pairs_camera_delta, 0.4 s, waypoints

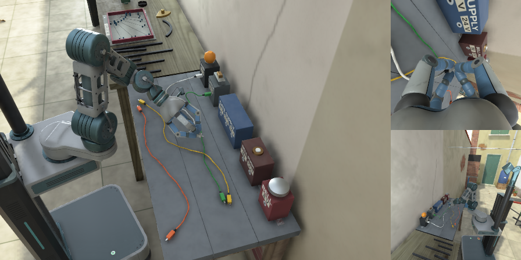R 4 2 1239, 73 67 15, 5 17 -98, 10, tips 0 -19 156, 9 0 152, 0 9 152, -18 0 156. Camera 990, 0 -70 -71

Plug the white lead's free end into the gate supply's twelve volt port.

position x=+9 y=-25 z=+35 rotation rx=+0.3 ry=-12.8 rz=-13.0 grip=-10 thumb thumb_x=+0 thumb_y=+17 thumb_z=-9 index index_x=-18 index_y=+0 index_z=-12 middle middle_x=+0 middle_y=-18 middle_z=-12 ring ring_x=+27 ring_y=-1 ring_z=-17
